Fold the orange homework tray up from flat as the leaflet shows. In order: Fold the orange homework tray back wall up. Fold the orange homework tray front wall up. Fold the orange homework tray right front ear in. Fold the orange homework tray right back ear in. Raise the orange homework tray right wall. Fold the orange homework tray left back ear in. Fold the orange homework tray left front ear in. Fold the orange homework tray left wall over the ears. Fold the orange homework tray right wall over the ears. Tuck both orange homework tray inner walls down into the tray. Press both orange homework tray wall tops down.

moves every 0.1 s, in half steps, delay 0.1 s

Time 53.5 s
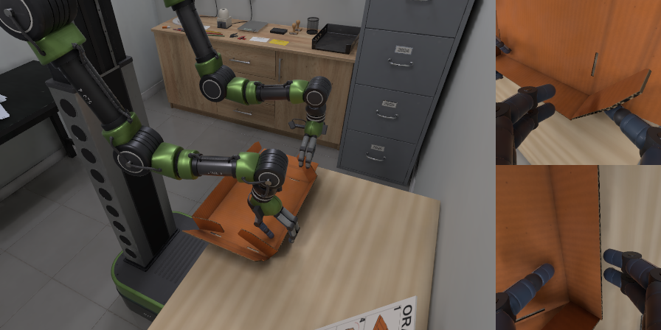C540 R514688400537591480580458457054t500465646i512535646m488535646e423629424 L539678465478581446532558575050t500535646i512467647m488467647e469630517

L436496398495484504500
Rt500478500 L468512381495484504500
L499522384494484502500
Rt500478500 L523528401493484503500
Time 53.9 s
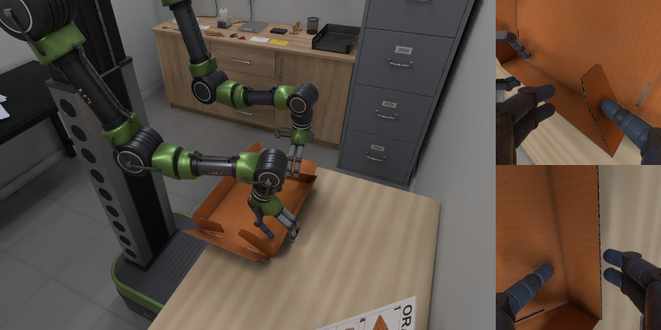C540 R514688399538591480580458457054t500464645i512535646m488535646e423628424 L529678449482580442525561576050t500534645i512467647m488467647e462632516

L528524431494486502500
Rt500478500 L521514461
L500496506
Rt500478500 L478476558496500500500t500500501
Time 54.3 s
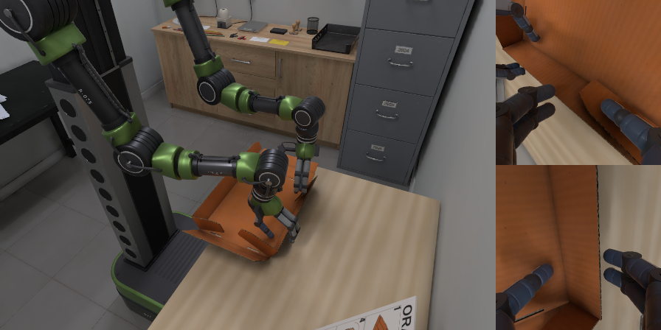C540 R514688399537591480580458457055t500464645i512535646m488535646e423628424 L533681438485578439519563576050t500534645i512467647m488467647e468629510

L476462602
L494460627
L497468633498502501500
L474480629501508502500
